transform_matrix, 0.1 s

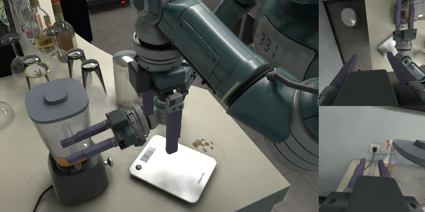R 488 -145 263, 99 0 -13, 0 -100 5, 34. L 344 -7 408, 0 0 -100, 0 -100 0, 80. Camera 495 315 797, -31 -65 -69, -91 42 0
right matrix: 0.130 0.005 0.992 0.488 0.052 -0.999 -0.002 -0.145 0.990 0.052 -0.130 0.263; gripper: 0.034
left matrix: 1.000 0.000 0.000 0.344 0.000 -1.000 0.000 -0.007 0.000 0.000 -1.000 0.408; gripper: 0.080

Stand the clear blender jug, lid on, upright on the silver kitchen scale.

right matrix: 0.131 0.005 0.991 0.488 0.052 -0.999 -0.002 -0.145 0.990 0.051 -0.131 0.263; gripper: 0.000
left matrix: 1.000 0.000 0.000 0.343 0.000 -1.000 0.000 -0.007 0.000 0.000 -1.000 0.408
